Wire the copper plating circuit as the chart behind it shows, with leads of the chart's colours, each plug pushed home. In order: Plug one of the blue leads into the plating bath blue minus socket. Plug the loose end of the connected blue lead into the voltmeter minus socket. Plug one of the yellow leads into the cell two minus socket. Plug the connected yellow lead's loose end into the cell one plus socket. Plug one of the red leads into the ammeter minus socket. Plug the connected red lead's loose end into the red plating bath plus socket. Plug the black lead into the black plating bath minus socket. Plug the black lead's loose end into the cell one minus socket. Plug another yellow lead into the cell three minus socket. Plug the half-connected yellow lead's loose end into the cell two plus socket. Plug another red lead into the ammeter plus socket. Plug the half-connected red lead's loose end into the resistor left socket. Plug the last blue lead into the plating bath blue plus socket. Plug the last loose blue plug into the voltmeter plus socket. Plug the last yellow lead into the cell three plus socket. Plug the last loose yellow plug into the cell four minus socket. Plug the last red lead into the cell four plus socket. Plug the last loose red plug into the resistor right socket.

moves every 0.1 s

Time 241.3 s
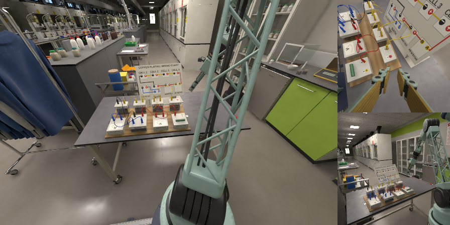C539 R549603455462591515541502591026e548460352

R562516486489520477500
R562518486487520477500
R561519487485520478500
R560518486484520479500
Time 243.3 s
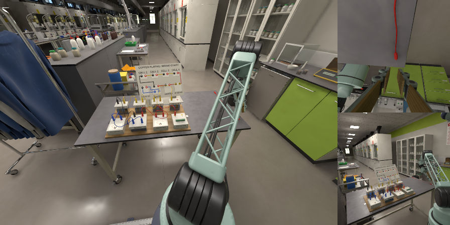C539 R646640432499563423600500499026e595532406

R500518500
R500509499
hold
hold
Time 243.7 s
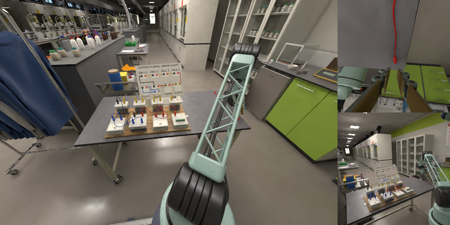C539 R646644432500563422600499500026e595535407

hold
R499503500500498500500
R499507500501495501500
R498513500501492501500
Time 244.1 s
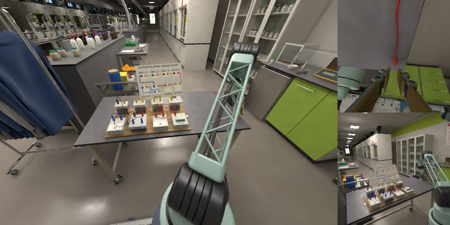C539 R646646432503563423600500504026e594535407

R499517499502491500500
R499518499502493500500
R500514499501495500500
R500510500
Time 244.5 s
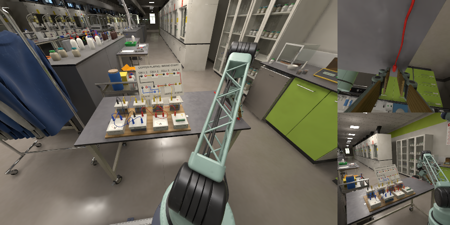C539 R645653432510564424599500514026e591534408

R500506500
hold
hold
hold
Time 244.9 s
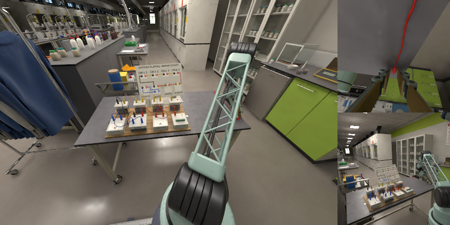C539 R645653432510564424599500514026e591534409

R500500500501500500474
hold
hold
hold
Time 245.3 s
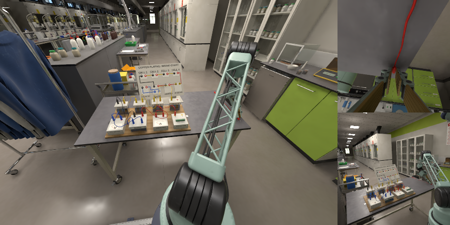C539 R645653432510565424599500514013e591534408

hold
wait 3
R500496501
R499489500
R495480499501499500500
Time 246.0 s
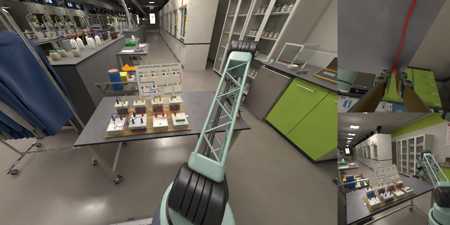C539 R645650432511565425599500514013e590532408

R490473498503498501500
R480470497506495501500
R472470496509493502500
R465473495511492502500
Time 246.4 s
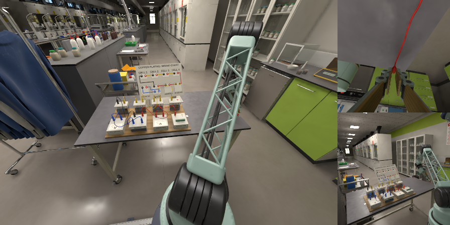C539 R636639430516572432597499523012e582515401

R462477494512492504500
R460479494512492505500
R459479494513491506500
R456479494513491507500
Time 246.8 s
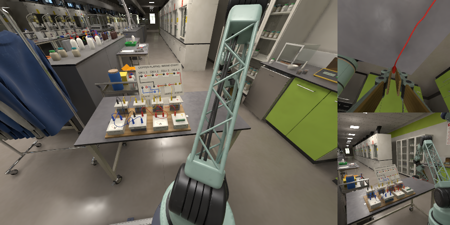C539 R619630427521583449593499537012e567490386

R455478493513490507500
R453477494514490508500
R452476493514490509500
R450475492514489510500
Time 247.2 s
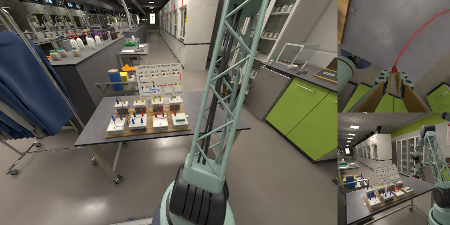C539 R598620424520593470586498552012e553469366

R448475492513488511500
R446473492513488512500
R443472492513487514500
R442471491513486515500
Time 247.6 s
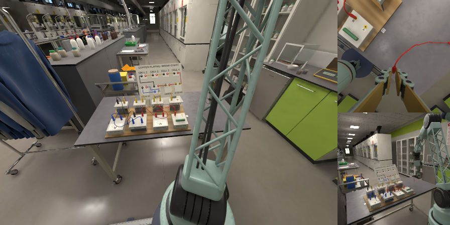C539 R575609420510599492574498568012e541454341

R442472492513486516500
R443477498512486517500
R445484505511486518500
R449496517510486518500
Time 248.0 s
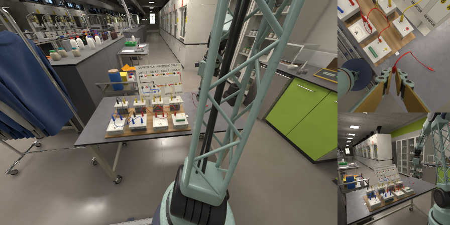C539 R551601420490599509558499581012e534446322

R452506529510486519500
R455515538509486519500
R457519543509486520500
R462518548509486520500
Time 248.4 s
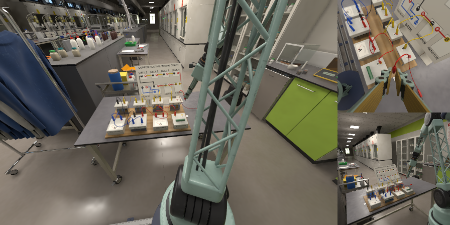C539 R534606433468594514542501591012e537450334

R470514552509486520500
R480511551508488519500
R489511546507490517500
R496513534505493513500
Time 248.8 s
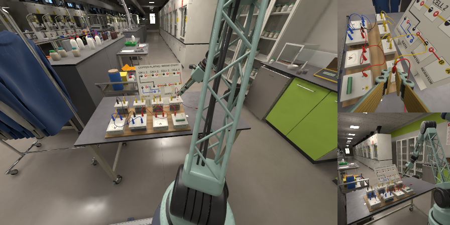C539 R524611452444582512524502597012e546463358

R500516522504497508500
R501516512503499504500
R501512505
R501507502
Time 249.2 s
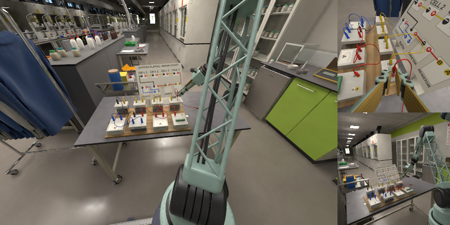C539 R524617458438577513520500598012e550469367

R500503500
hold
hold
hold
hold
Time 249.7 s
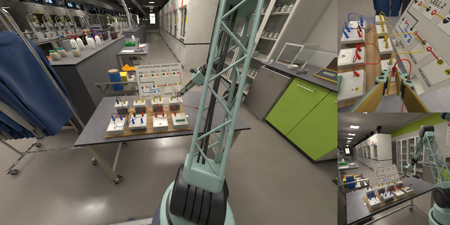C539 R524618458438577513520500598012e550470367

R501502501500500501500
R501504501500500502500
R501507500
R500508500500500502500
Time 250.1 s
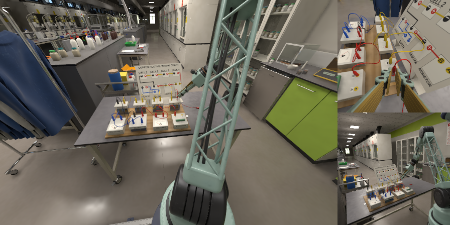C539 R524620459436576513520501598012e552471369

R500509500
R500509500
R500508500
R500509500500500499500
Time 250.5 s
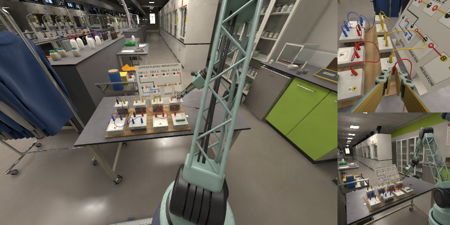C539 R524623459435575513520501598012e553473371

R500510500
R500510500
R500510500
R500509500
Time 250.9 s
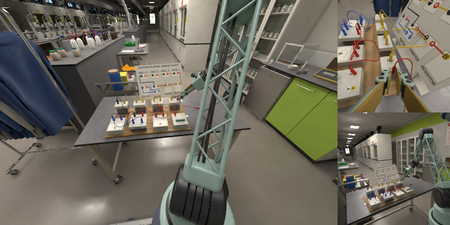C539 R524625459435575513520500598012e554474373

R500507500
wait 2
R500504500
R500502500500500498513
hold
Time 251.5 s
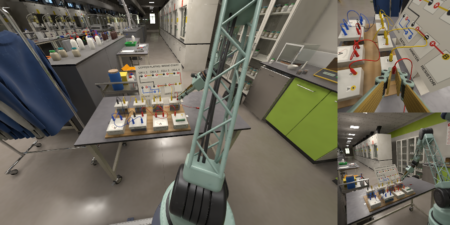C539 R524626459435575513520500598015e554474373

hold
R499500500
R500498500
R502497500
